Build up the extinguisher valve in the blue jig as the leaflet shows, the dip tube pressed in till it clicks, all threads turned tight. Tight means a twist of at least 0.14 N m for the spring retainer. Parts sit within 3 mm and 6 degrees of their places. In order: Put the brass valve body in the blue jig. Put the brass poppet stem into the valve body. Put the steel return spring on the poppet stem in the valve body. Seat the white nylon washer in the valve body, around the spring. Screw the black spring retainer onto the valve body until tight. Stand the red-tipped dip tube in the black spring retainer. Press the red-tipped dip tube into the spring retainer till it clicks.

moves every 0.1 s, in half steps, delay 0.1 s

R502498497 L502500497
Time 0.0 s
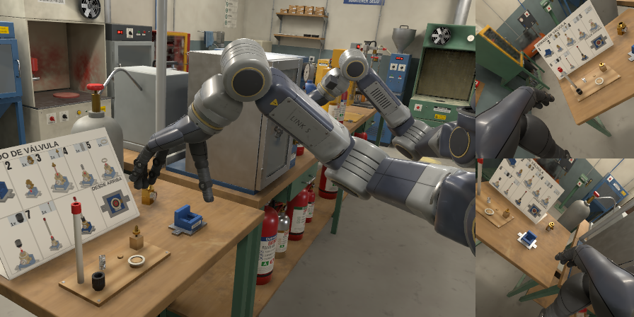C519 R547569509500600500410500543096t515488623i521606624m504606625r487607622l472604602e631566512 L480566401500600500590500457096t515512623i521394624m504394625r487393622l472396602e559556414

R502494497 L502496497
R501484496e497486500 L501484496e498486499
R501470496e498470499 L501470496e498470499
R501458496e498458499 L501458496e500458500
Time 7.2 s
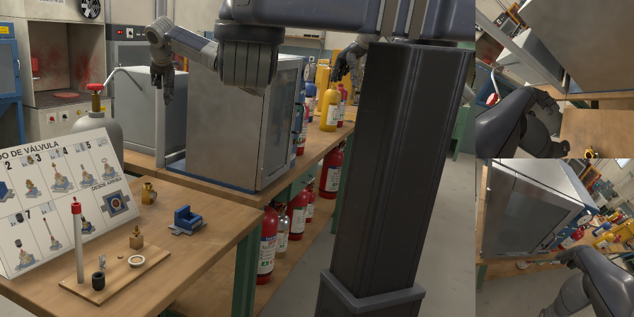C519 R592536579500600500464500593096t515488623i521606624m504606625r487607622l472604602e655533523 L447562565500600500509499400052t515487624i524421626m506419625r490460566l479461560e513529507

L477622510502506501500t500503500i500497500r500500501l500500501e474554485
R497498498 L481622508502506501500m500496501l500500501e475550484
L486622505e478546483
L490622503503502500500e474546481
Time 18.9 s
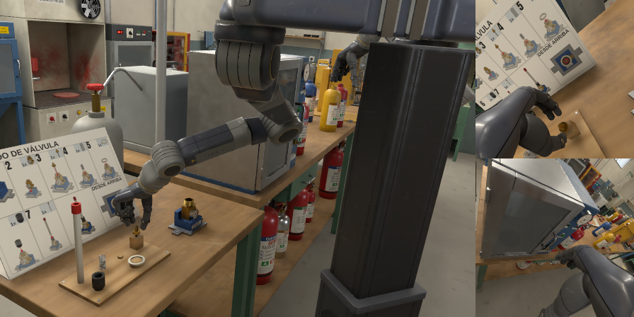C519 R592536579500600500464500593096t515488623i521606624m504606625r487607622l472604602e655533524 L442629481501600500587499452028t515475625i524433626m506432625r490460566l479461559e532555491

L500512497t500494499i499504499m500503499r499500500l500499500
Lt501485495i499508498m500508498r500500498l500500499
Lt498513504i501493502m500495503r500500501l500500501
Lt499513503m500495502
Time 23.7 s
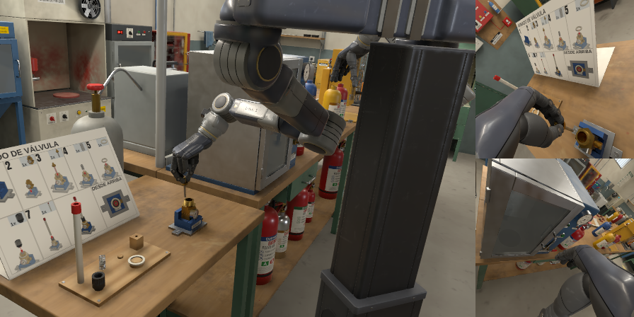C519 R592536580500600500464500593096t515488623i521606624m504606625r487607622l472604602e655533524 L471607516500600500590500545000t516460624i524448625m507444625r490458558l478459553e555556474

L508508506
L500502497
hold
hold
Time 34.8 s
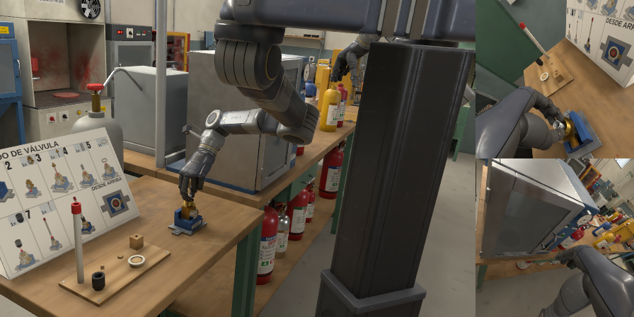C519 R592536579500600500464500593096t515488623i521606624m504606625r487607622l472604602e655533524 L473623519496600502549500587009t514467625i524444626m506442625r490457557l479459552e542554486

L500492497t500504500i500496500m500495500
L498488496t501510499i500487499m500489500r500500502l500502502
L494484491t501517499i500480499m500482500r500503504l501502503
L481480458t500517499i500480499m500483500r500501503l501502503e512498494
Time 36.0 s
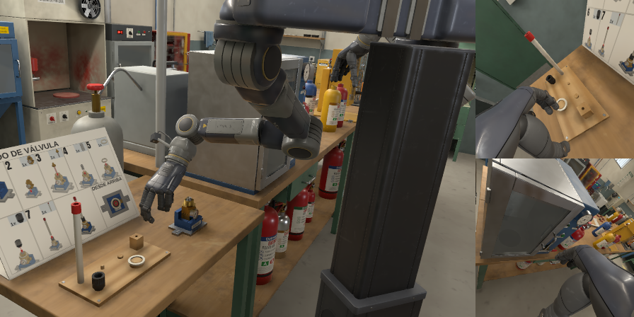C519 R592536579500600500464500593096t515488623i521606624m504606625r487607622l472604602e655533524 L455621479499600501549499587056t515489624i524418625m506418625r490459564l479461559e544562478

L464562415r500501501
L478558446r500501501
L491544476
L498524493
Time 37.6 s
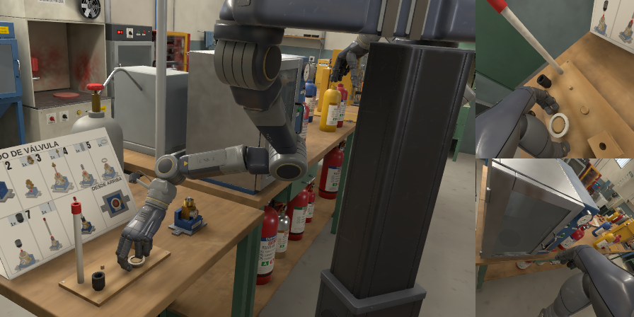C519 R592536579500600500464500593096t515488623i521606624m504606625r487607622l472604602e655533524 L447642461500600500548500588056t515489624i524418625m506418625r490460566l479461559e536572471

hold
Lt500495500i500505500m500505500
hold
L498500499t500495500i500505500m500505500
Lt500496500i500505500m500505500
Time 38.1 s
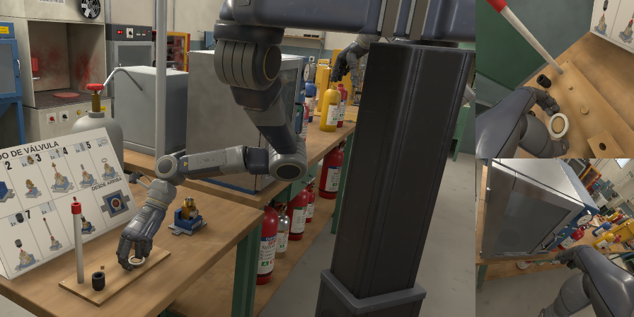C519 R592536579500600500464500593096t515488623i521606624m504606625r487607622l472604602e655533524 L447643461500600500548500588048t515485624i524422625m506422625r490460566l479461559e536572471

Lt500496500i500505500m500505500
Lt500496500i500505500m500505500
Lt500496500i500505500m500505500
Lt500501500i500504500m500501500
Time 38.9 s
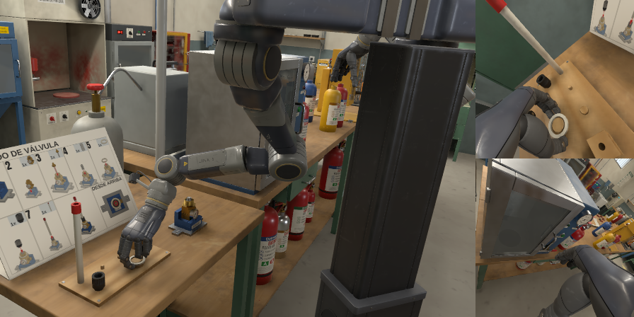C519 R592536579500600500464500593096t515488623i521606624m504606625r487607622l472604602e655533524 L447642462500600500548500588037t515480624i524428626m506428625r490460565l478461558e536572471

L504456511t500493499i500504499r500500497e511482518
L513426532i500505499r500500497l500500498
L524416555r500500497l500500498
L536428579
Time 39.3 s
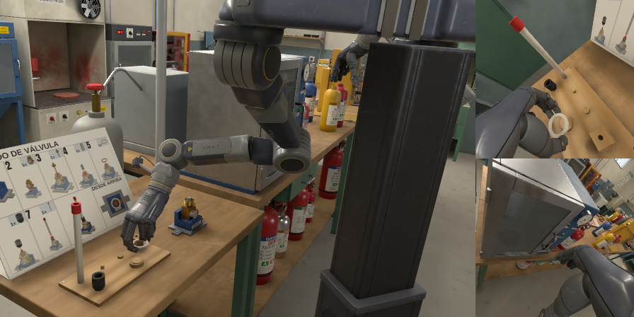C519 R592536579500600500464500593096t515488623i521606624m504606625r487607622l472604602e655533524 L449630467500600500548500588037t515480624i524428625m506428625r490460561l479460555e539568475

L542446597i499503499r500499498l500499498
L545460606
L546472609
L546482609i500503500r499499498l500499499e504464528
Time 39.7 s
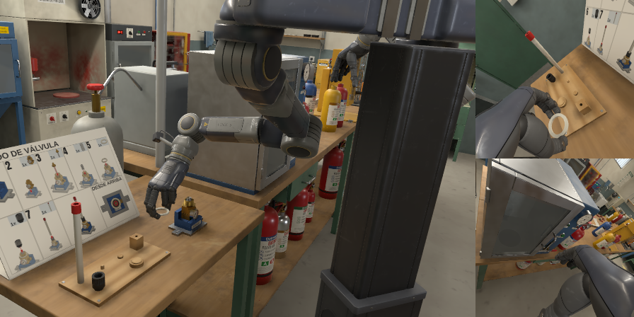C519 R593536579500600500464500593096t515488623i521606624m504606625r487607622l472604602e655533524 L459619488500600499548501588037t515480624i524428625m506429625r490459559l479459553e544560480

L544490608e497466530
L545498606e489470532
L537504588e485478526
L524508558503502500500e486488519
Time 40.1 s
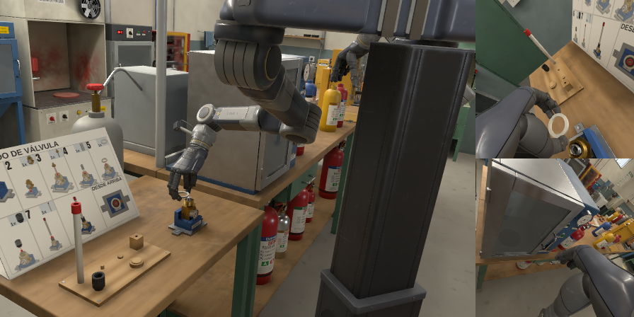C519 R592536579500600500464500593096t515488623i521606624m504606625r487607622l472604602e655533524 L470617512500600499548501588037t515480624i524428625m506429625r490458557l478459552e544553486

L513510530
hold
hold
hold
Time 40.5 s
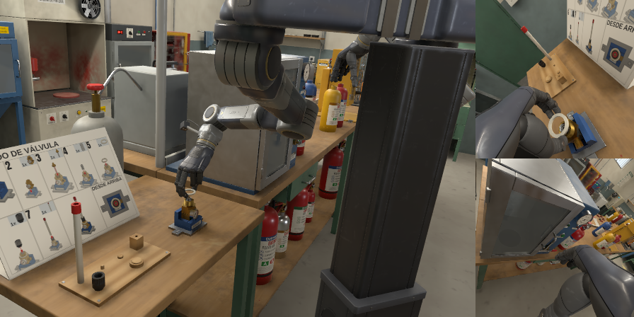C519 R592536579500600500464500593096t515488623i521606624m504606625r487607622l472604602e655533524 L473619518500600500549500587037t515480624i524428625m506429625r490458557l478459552e542552488

L500500497
L501502498
L503504500500500503500
L503508500499500504500
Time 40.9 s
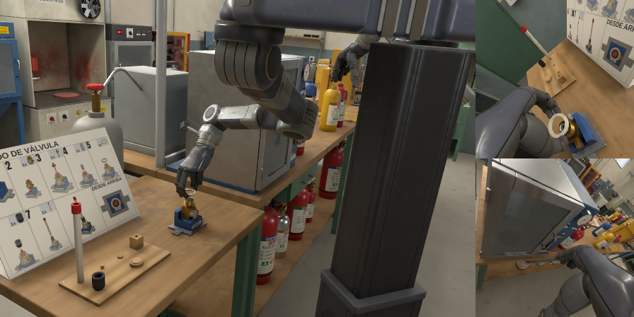C519 R592536579500600500464500593096t515488623i521606624m504606625r487607622l472604602e655533524 L473619518499600500549500587037t515480624i524428625m506429625r490458557l478459552e542552488

L500512497
L498516496
L500520497
L500520497
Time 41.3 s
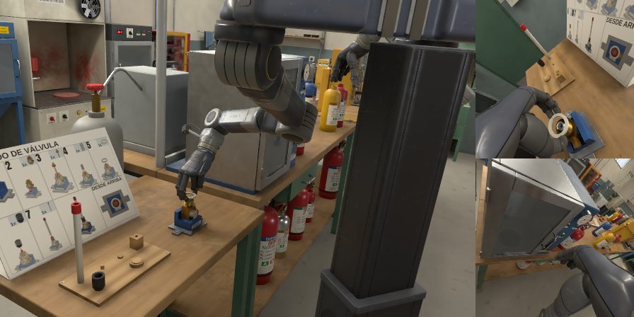C519 R592536579500600500464500593096t515488623i521606624m504606625r487607622l472604602e655533524 L473622519498600500549501587037t515480624i524428625m506429625r490458557l478459552e541553487

L498518496
L498512496
hold
hold
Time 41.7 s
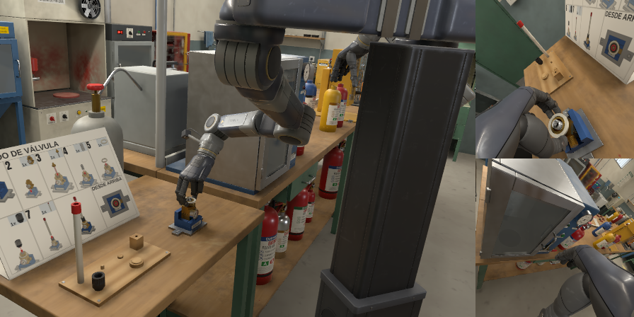C519 R592536579500600500464500593096t515488623i521606624m504606625r487607622l472604602e655533524 L473626519498600500549501587037t515480624i524428625m506429625r490458557l478459552e540555487

hold
L498504499
L498512499
L500514497
L500512497
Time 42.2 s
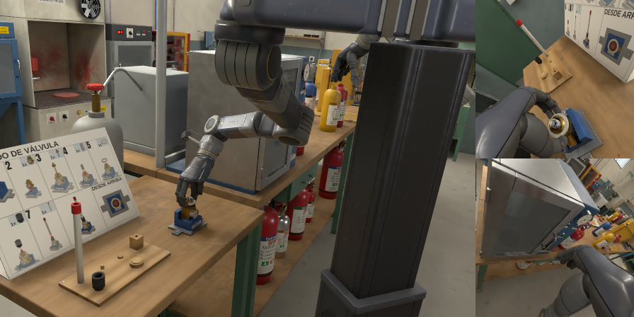C519 R592536579500600500464500593096t515488623i521606624m504606625r487607622l472604602e655533524 L473627519498600500549501587037t515480624i524428625m506429625r490458557l478459552e540555487

hold
L500502497
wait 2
L500502497t501497500i500502500m500502500
Lt500501500i500501500m500501500
Lt500502500i500498500m500498500
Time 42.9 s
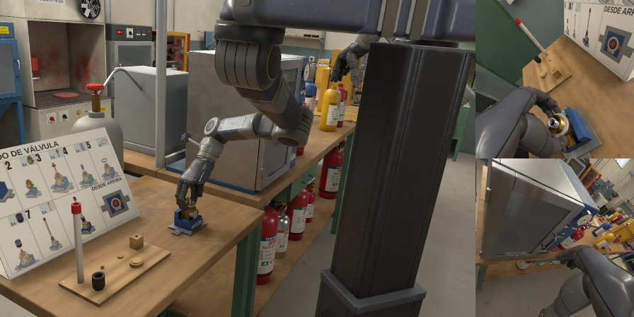C519 R592536579500600500464500593096t515488623i521606624m504606625r487607622l472604602e655533524 L473629519498600500549501587037t515480624i524428625m506428625r490458557l478459552e539556487

Lt500503500i500497500m500497500
L498498499t500503500i500496500m500496500
L498494499t500507500i500492500m500492500r500500502l500500502
L500486497t500505500r501502503l500501504
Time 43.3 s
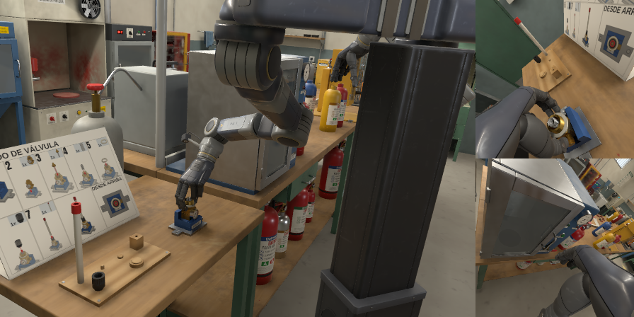C519 R592536579500600500464500593096t515488623i521606624m504606625r487607622l472604602e655533524 L473629519498600500549501587044t515484624i524424626m506424625r490458557l478459552e539556487

L499478494r500501506e508486506
L496460492l501502504
L490446483r500500504
L475458446l501501503
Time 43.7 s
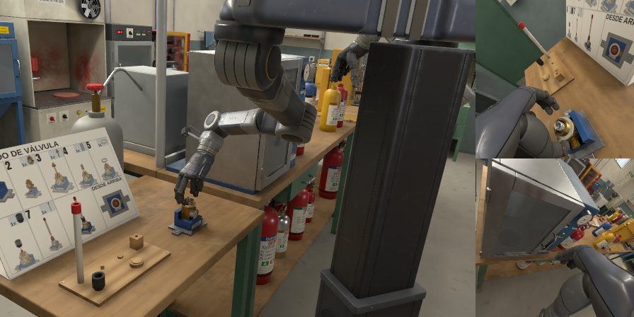C519 R592536579500600500464500593096t515488623i521606624m504606625r487607622l472604602e655533524 L473622518498600500549501587055t515488624i524418626m506419625r490460563l478460557e541554487

L458478409r500500502
L449492392501500498500e510520477
L447498390e502518481
L447500390e495524484
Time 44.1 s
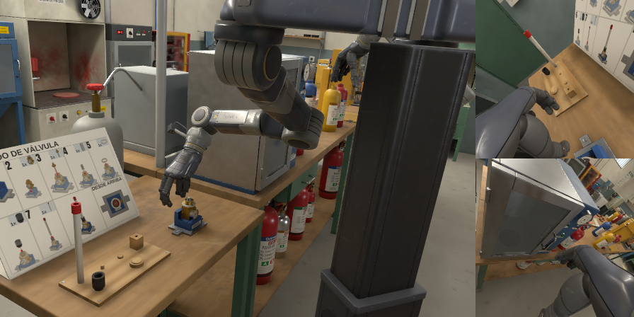C519 R592536579500600500464500593096t515488623i521606624m504606625r487607622l472604602e655533524 L463618499499600501549500587055t515488624i524418626m506419625r490460566l479461559e545556483

L447502390e488526486
L449504392
L449506392498500499500
L449510392
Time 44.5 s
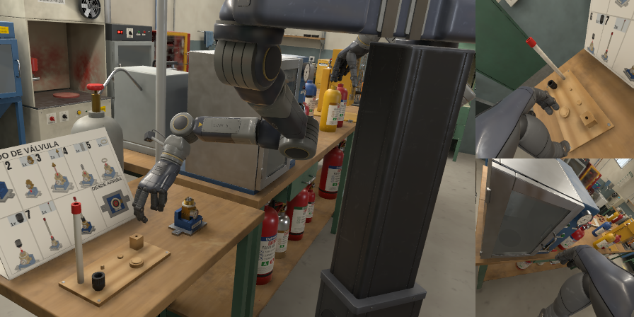C519 R592536579500600500464500593096t515488623i521606624m504606625r487607622l472604602e655533524 L452618476499600501549500587055t515488624i524418626m506419625r490460566l479461559e543561480

L447514390
L449516392
L449520394
L453530400
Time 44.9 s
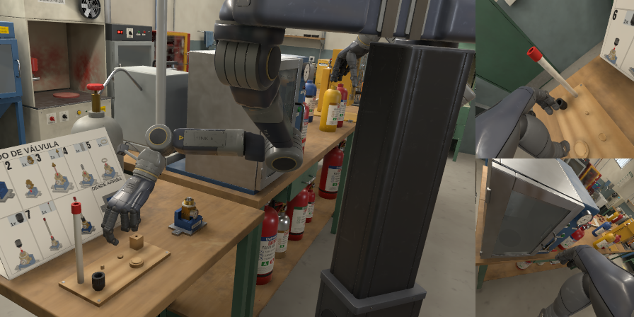C519 R592536579500600500464500593096t515488623i521606624m504606625r487607622l472604602e655533524 L440622453500600500549500587055t515488624i524418626m506419625r490460566l479461559e534569477

L457538410
L471538438500500500500
L487532468
L496518489
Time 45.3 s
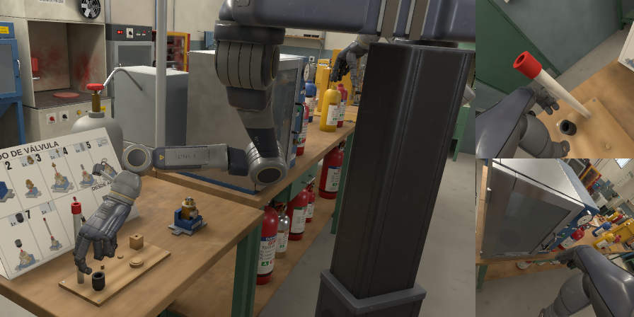C519 R592536579500600500464500593096t515488623i521606624m504606625r487607622l472604602e655533524 L432629437500600500549500587055t515488624i524418626m506419625r490460566l479461559e523576473

hold
hold
hold
L501508498500498500500t500496500i500504500m500504500
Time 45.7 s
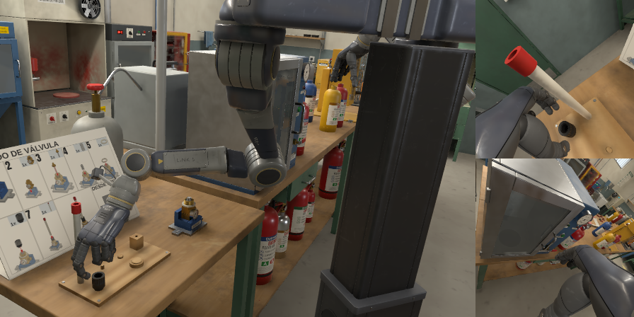C519 R592536579500600500464500593096t515488623i521606624m504606625r487607622l472604602e655533524 L432631436500600500549500587055t515488624i524418626m506419625r490460566l479461559e523577472

L503516500t500495500i500505500m500505500
L503526500t500495500i500505500m500505500
L501534498t500495500i499503500
L500532497t502476495i499512498m500511497r500500498l500500498
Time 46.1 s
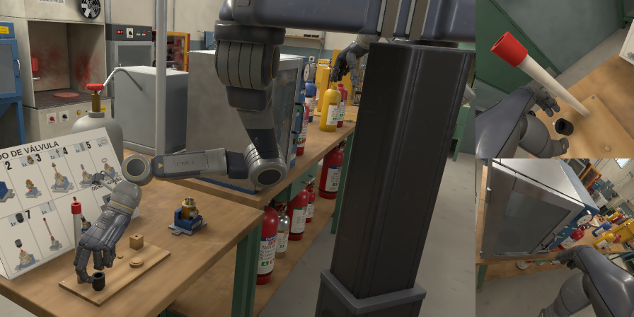C519 R592536579500600500464500593096t515488623i521606624m504606625r487607622l472604602e655533524 L432635436500600500548500588045t515483624i524423626m506424625r490460566l479461559e523577472

L500522497t500494499i499504499m500504499r500499500l500500499
L500512497t499505500i500498500m500498500r500500501l500500501
Lt499513502
Lt500507501m500497501
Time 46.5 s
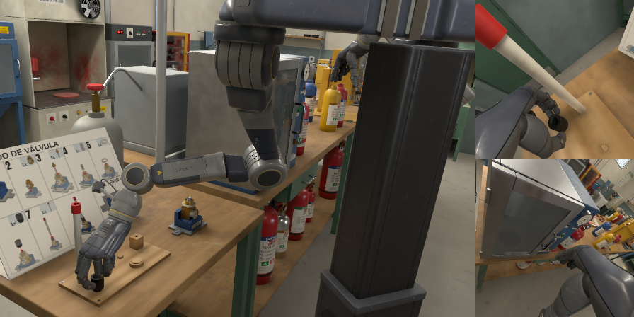C519 R592536579500600500464500593096t515488623i521606624m504606625r487607622l472604602e655533524 L432639436500600500548500588036t515477623i523427625m506427624r490460566l479461559e523578471

hold
Lt500495500i500504500m500503500
Lm500505500
Lt500495500i500504500
Lt500496500i500504500m500504500
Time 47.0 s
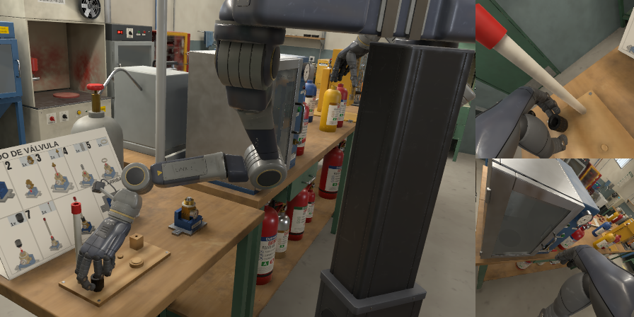C519 R592536579500600500464500593096t515488623i521606624m504606625r487607622l472604602e655533524 L432639436500600500548500588035t515478624i523428625m506428625r490460566l479461560e523578471

Li500504500m500505500
Lt500497500i500504500
Lt500497500i500504500m500505500
Lt500497500i500504500m500505500
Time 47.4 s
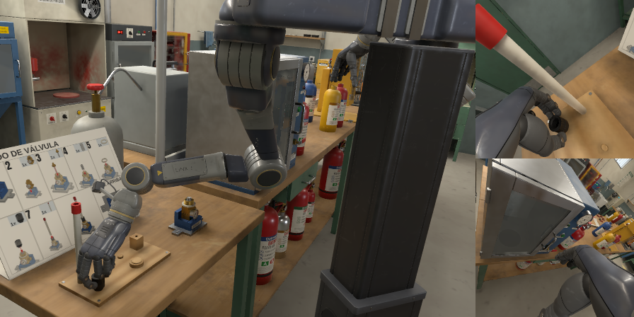C519 R592536579500600500464500593096t515488623i521606624m504606625r487607622l472604602e655533524 L432639436500600500548500588026t515474624i523433625m506433625r490460566l479461560e523578471

Lt500501500i500504500m500505500
Lt499500500i501500500m500501500
Lt500491498i500502499m500503498r500500499l500500499
Lt501481495i499506498m499506497r500500497l501500497
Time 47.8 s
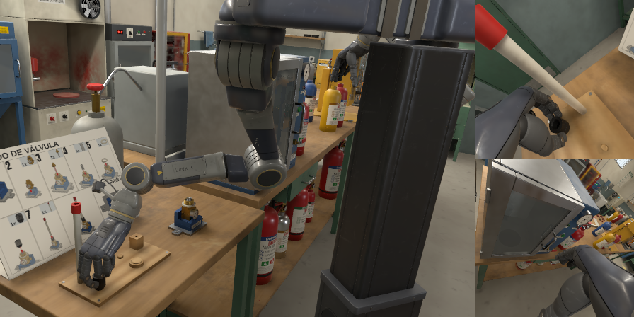C519 R592536579500600500464500593096t515488623i521606624m504606625r487607622l472604602e655533524 L432639436500600500548500588024t515475624i524436625m507437626r490460566l479461560e523578471

L500498497t502477493i498509497m499509496
L500486497t502480494i498510497m499510496r500500497l501499497
L503470502500498500500i498511497m500511496r500500497l501500497
L512442524501490498500r500500497l501500498
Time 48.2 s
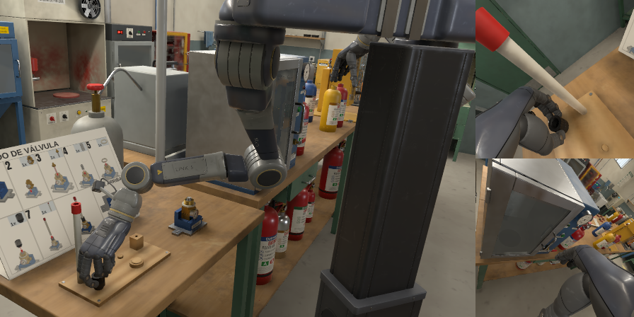C519 R592536579500600500464500593096t515488623i521606624m504606625r487607622l472604602e655533524 L432638436500600500548500588020t515471624i523436625m506436625r490460563l479461557e523577471

L524422551501482498500t502480494m500510496r500500497l500500498
L536426575500472500500
L545442594500466500500i499510497r500499497l500500498
L549456602500462500500
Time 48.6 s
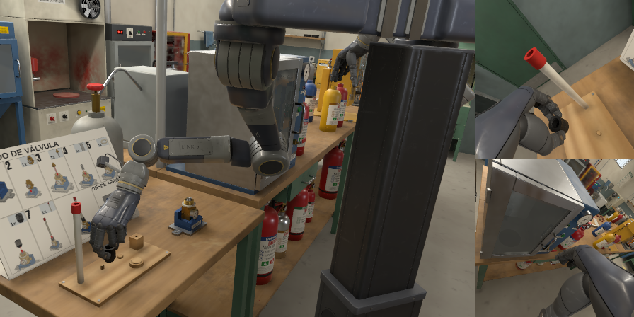C519 R592536579500600500464500593096t515488623i521606624m504606625r487607622l472604602e655533524 L437624447500600500536500593020t515471624i523436625m506437625r490460560l479460554e526571479

L551466606500460500500r500499498l500499498
L550474607500460500500
L550480610501460498500r499499499
L550484610501460498500
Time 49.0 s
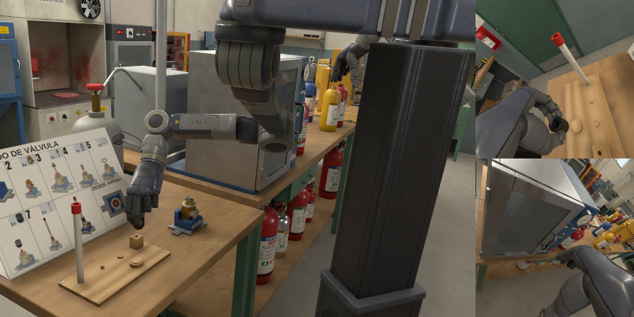C519 R592536579500600500464500593096t515488623i521606624m504606625r487607622l472604602e655533524 L449616470499600500507500600020t515471624i524437625m506437625r490459557l479460552e530560489

L553488610501460498500r500499499l500499499e487444540
L553492610501458498500e480444540
L551496608501458498500e474452535
L548500606501460498500r500499499e468460529
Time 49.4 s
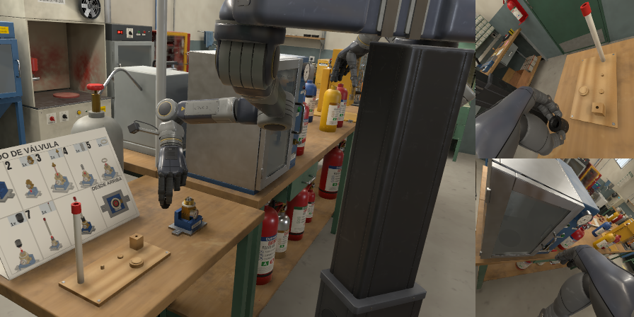C519 R592536579500600500464500593096t515488623i521606624m504606625r487607622l472604602e655533524 L461613495500600500476500597020t515471624i524437625m506437625r490458556l478459551e528548497

L546504599501464498500e465464524
L535508574501472498500e467474518
L522510544503482500500
L511508518
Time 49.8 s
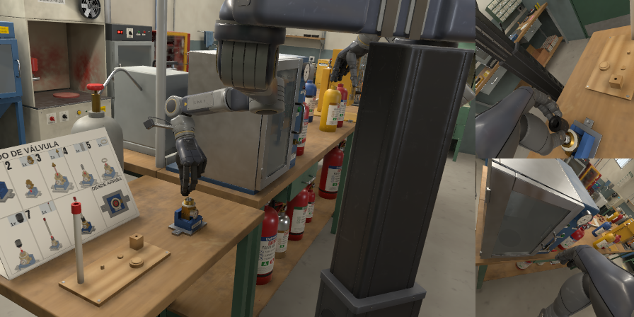C519 R592536579500600500464500593096t515488623i521606624m504606625r487607622l472604602e655533524 L471613516500600499452500588020t515471624i524437625m506437625r490457556l478458551e522541503

hold
L500500497501498498500
hold
hold
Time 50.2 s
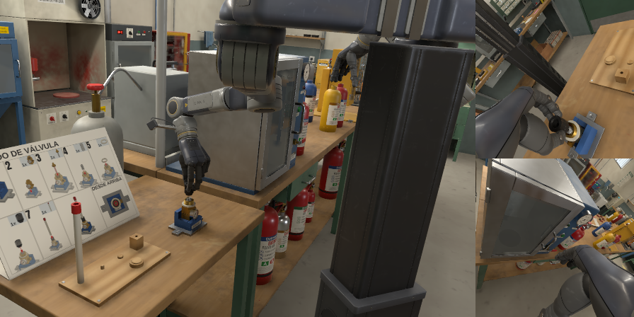C519 R592536579500600500464500593096t515488623i521606624m504606625r487607622l472604602e655533524 L473614518500600500449500586020t515471624i524437625m506437625r490457556l478458551e521540503

hold
hold
L498500496
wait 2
L498500496
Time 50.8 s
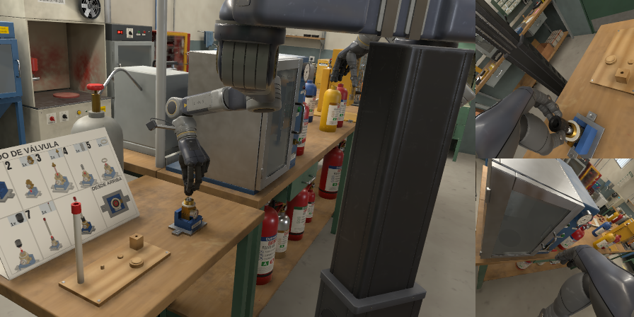C519 R592536579500600500464500593096t515488623i521606624m504606625r487607622l472604602e655533524 L473614518500600500448500586020t515471624i524437625m506437625r490457556l478458551e520540503

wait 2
L501502498496500502500
L504508501493500502500
L503516500
L500524497
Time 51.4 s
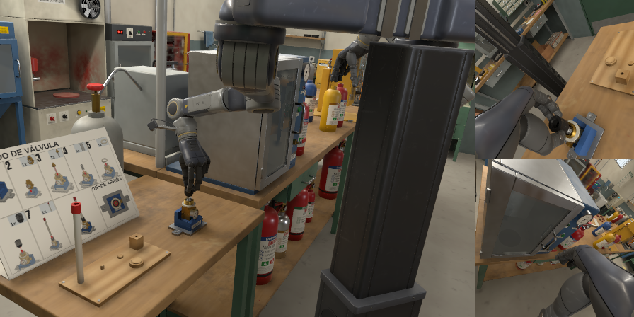C519 R592536579500600500464500593096t515488623i521606624m504606625r487607622l472604602e655533524 L473615519499600498448502586020t515471624i524437625m506437625r490457556l478458551e520541503

L500522497
L500516497501508498500
L500510497501546498500
L500506497502588501500e562526474
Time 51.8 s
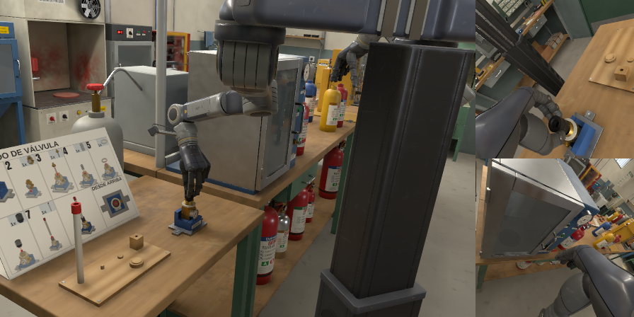C519 R592536579500600500464500593096t515488623i521606624m504606625r487607622l472604602e655533524 L473620519499600497450502587019t515471624i524437625m506437625r490457556l478458551e518543502

L501504496502608501500
L501504496499612502500e589542444
L498504496499612502500
L498504496500612500500e584548415
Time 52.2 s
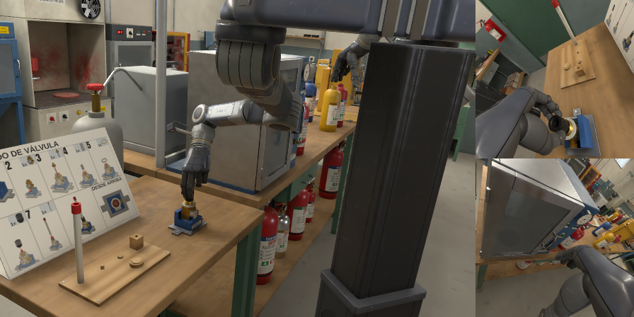C519 R593536579500600500464500593096t515488623i521606624m504606625r487607622l472604602e655533524 L473620519497600499521501598019t516471624i524436625m506437625r490457556l478458551e535550493

L498504496500612500500
L498504496499610502500e558550399
L498504496499594502500
L498504496499576502500
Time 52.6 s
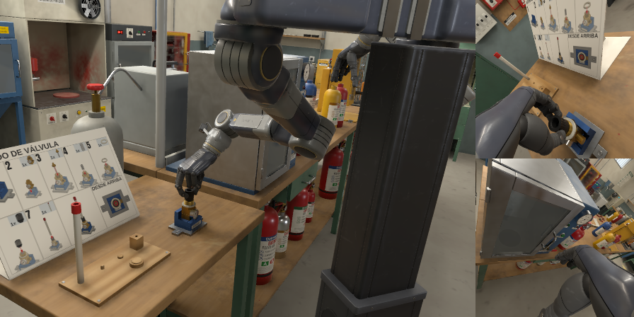C519 R593536579500600500464500593096t515488623i521606624m504606625r487607622l472604602e655533524 L473620519497600502586501550019t516471624i524436625m506437625r490457556l478458551e551560473

L500504497500566500500
L500504497500564500500
L498504496500566500500e499524444
L498504496500566500500
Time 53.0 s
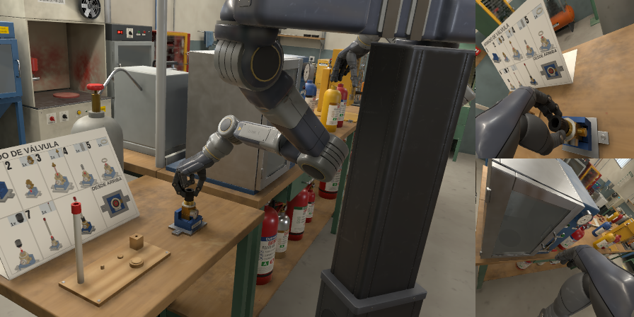C519 R592536579500600500464500593096t515488623i521606624m504606625r487607622l472604602e655533524 L473620519498600503600502500019t516471624i524436625m506437625r490457556l478458551e554567458

L498504496499566502500i498511496m500509497
L498504496499566502500
L498504496500564500500
L498504496501564498500e446542452
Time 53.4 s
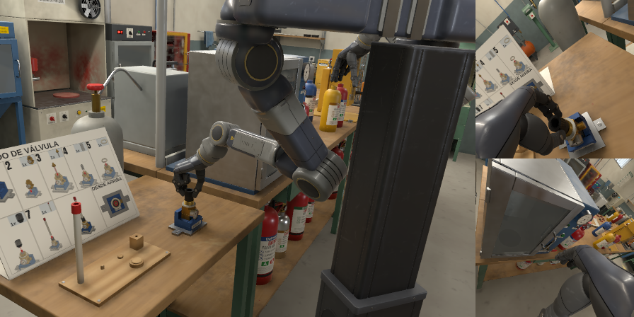C519 R593536579500600500464500593096t515488623i521606624m504606625r487607622l472604602e655533524 L473620518499600503588502453019t516471624i524436625m506437625r490457556l478458551e549574446

L498504496500566500500e458530473
L500502497500568500500e465520494
L500502497500580500500e444526498
L498502499500588500500e409538484
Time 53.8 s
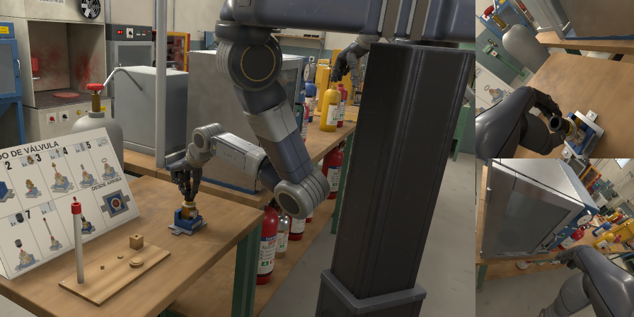C519 R592536579500600500464500593096t515488623i521606624m504606625r487607622l472604602e655533524 L473620518500600503556502417019t516471624i524436625m506437625r490457556l478458551e540581440

L498502499503572500500e410532480
L498502496501546498500e440518487
L500502497501532498500
L500502497500528500500e448510483
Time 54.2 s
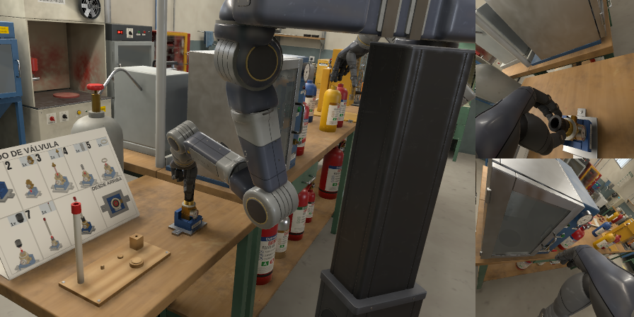C519 R592536579500600500464500593096t515488623i521606624m504606625r487607622l472604602e655533524 L473620519502600502508502400019t516471624i524436625m506437625r490457556l478458551e523587438

L501502496500528500500e469506502
L501504496501528498500
L501504496501530498500
L501504496500540500500t500481494
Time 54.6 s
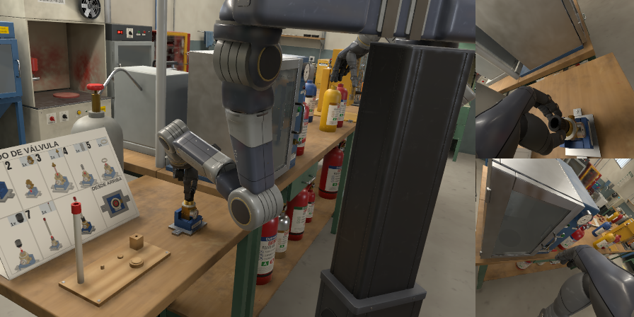C519 R592536579500600500464500593096t515488623i521606624m504606625r487607622l472604602e655533524 L473620519502600502487502401019t516471624i524436625m506437625r490457556l478458551e517588439

L500504497500556500500
L500504497500566500500
L497502498500564500500
L498502496500560500500
